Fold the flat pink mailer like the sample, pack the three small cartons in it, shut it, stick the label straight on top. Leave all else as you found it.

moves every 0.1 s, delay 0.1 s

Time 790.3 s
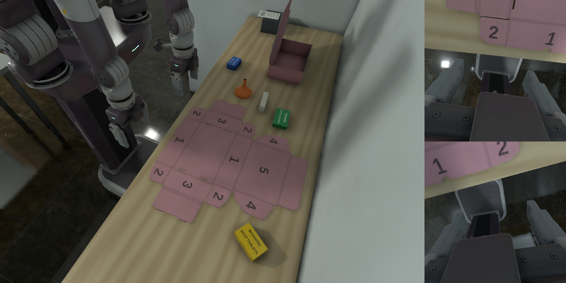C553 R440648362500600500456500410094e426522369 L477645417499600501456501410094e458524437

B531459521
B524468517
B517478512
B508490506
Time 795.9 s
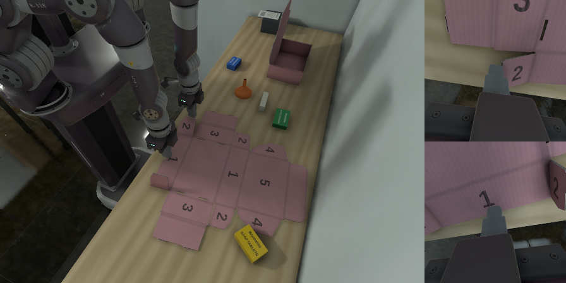C553 R460672364500600500460500408000e448546365 L478673406500600501461501408000e475545408

R505523512 L496522489
R502514506 L498513495
R499502500 L499502501
R494488488 L506489512
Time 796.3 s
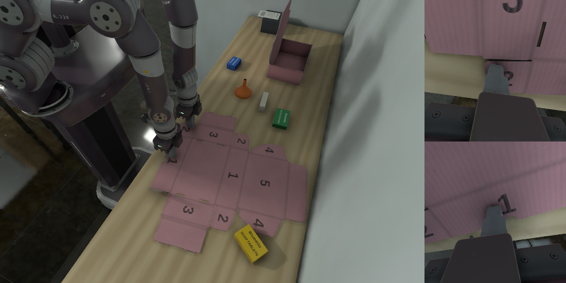C553 R462678367500600500461500408000e451552367 L477678403500600500461500408000e475551405

R491481474 L513482524
R493485461e496486468 L524484531e507489517
R500492454e501493462 L534491532
R513496454e500500465 L543497523
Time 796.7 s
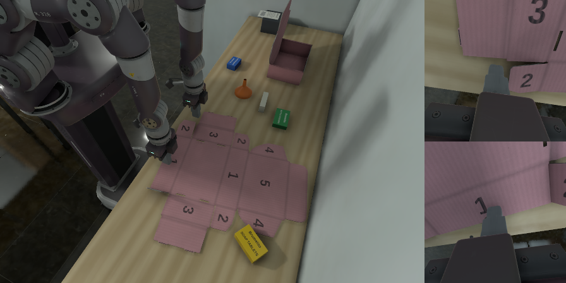C553 R460673352500600500461500408000e449546355 L487672415501600500461500408000e481545418

R526498457 L548500512
R533498460 L550499503
R535499462 L551499500
R536499463 L551499498
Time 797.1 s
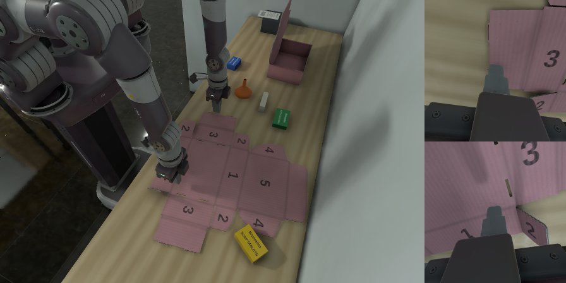C553 R473672335500600501461501408000e450549344 L508673417500600500461499408000e489548426

R536499464 L551499498
R536499464 L551499498
R535500466 L548501497
R529507474 L538507496
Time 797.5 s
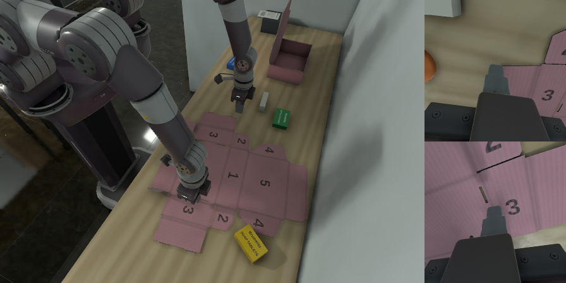C553 R489673320500600500460500408000e454557337 L530673416499600500461500408000e496555429

R520514484 L525513496
R510515493 L512515497
R503512498 L503512499
R499510500 L499510500
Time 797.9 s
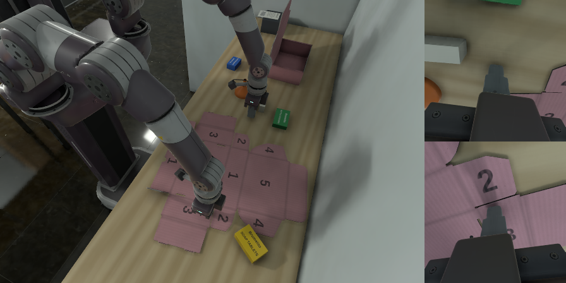C553 R494679316500600500461500408000e457566335 L537679415500600500461500408000e499564428

R499508501 L498509500
R499505501 L499505500
hold
hold
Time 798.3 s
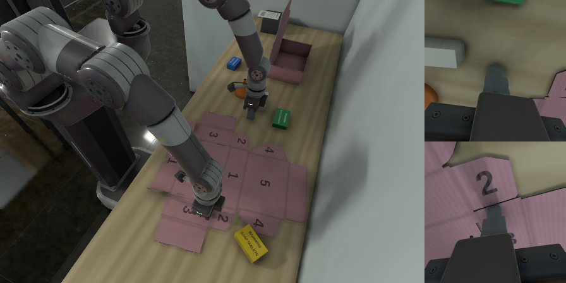C553 R494680315500600500461500408000e457567335 L537681415500600500461500408000e499566428

R499495501 L500494500
R499486501 L500484500
R500475500 L499474500
R498470501 L497471500
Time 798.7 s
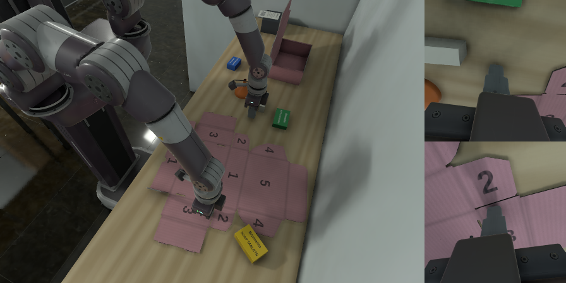C553 R495675315500600500461500408000e456562335 L537675415500600500461500408000e498560429

R498480501 L497480500
R499492501
hold
R500500500
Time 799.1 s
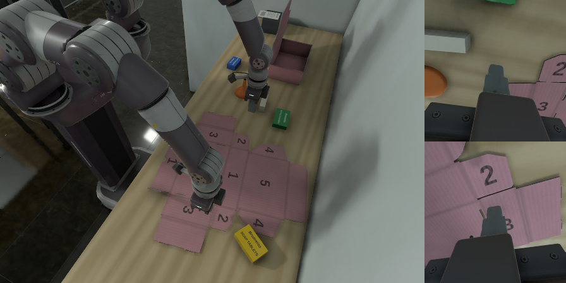C553 R494670316500600500460500408000e455558336 L537670415500600500461500408000e497557429

B500499501
L499498501 B501491506
B503477515
B506462524
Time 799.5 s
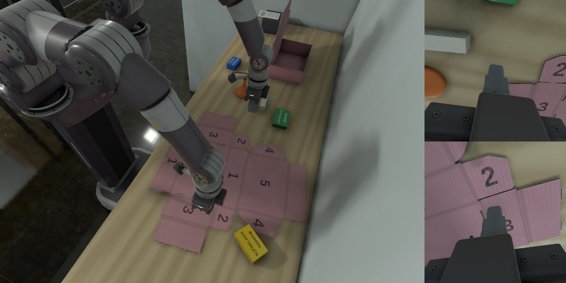C553 R495670315500600499462499407000e455558333 L536670415500600499463499407000e496556427

B508451531
B508447533
B508449532
B507457527
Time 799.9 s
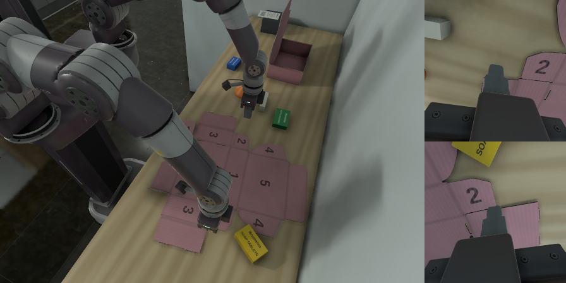C553 R499670301500600500471500404000e458558317 L530670405500600500471500404000e489557415

B504472518
B501488508
hold
hold
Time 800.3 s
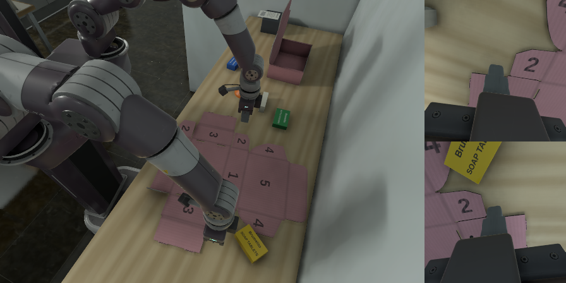C553 R501670298500600500474500403000e459558313 L529670403500600500475500403000e487556411

hold
hold
hold
hold
